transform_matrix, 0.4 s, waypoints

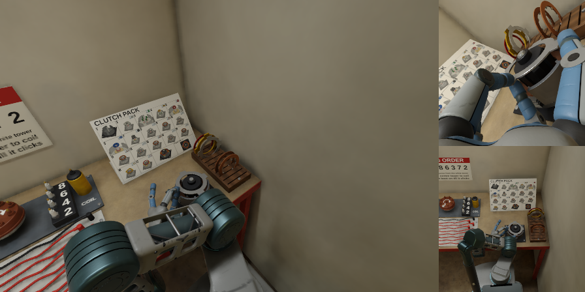R 445 -72 957, 57 -82 -3, 0 3 -100, 0, tips 0 -8 156, 97 0 156, 0 7 156, -97 0 156. Base. Camera 3 106 1557, 57 -51 -64, -66 -75 0
matrix: -0.820 -0.002 0.572 0.445 -0.572 0.033 -0.819 -0.072 -0.017 -0.999 -0.029 0.957; gripper: 0.000; thumb: 0.000 -0.008 0.156; index: 0.097 0.000 0.156; middle: 0.000 0.007 0.156; ring: -0.097 0.000 0.156
base: 0.000 0.000 0.000

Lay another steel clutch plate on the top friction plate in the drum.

matrix: -0.822 -0.002 0.570 0.445 -0.567 0.105 -0.817 -0.072 -0.058 -0.995 -0.087 0.934; thumb: 0.000 0.025 0.131; middle: 0.000 -0.038 0.109; ring: -0.098 0.000 0.156
base: -0.001 0.000 0.001
